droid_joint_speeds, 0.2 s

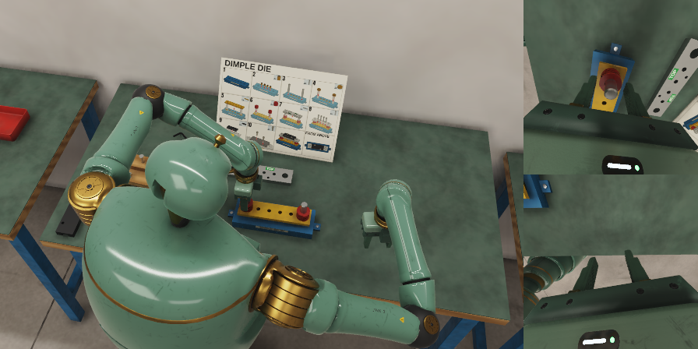R joints 41 57 -30 115 126 -143 -115, 406 -342 171, 0 0 -100, 51 -86 0, 49. L joints 98 19 -116 104 110 -78 35, 403 64 97, -1 2 -100, 95 31 0, 49. Torso joints 390. Base. Camera -340 -391 1352, 54 29 -79, 48 -88 0

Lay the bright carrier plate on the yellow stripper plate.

[0.01, -0.01, -0.01, -0.01, 0.00, -0.01, 0.00, 0.55, 0.37, 0.09, 0.16, 0.00, 0.55, -0.28, -0.14, 0.55, 0.000, 0.000, 0.000, 0.00]
